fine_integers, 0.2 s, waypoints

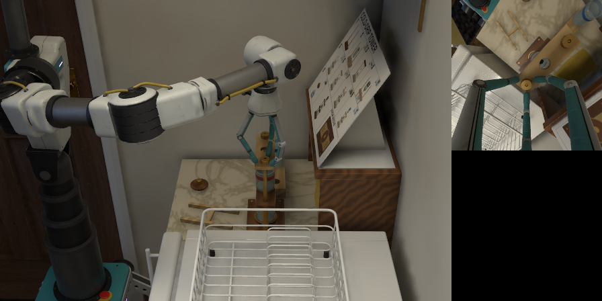R 631 -125 269, 0 0 -100, 98 21 0, 37, tips 0 -25 199, 22 12 200, -22 12 199. Base. Camera 648 -1399 1134, -8 83 -55, 100 6 -4
63131,-12534,26925,19750,24416,2,3728,0,-2522,19934,2187,1233,19967,-2161,1215,19917,0,0,0

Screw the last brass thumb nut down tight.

63133,-12528,26907,19685,24490,7,3696,0,-2479,20006,2250,1247,19961,-2177,1214,19913,-9,-13,0
